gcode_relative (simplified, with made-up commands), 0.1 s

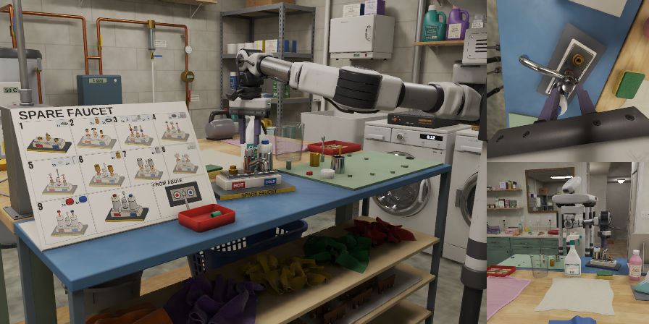R 678 390 1011, 0 0 -100, 83 55 0, 32. Base. Camera -339 1082 1208, 82 -54 -21, -55 -84 1

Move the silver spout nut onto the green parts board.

G91 G1 X0.3 Y0.3 Z-7.0 A0.0 B0.0 C-9.1 S31.9
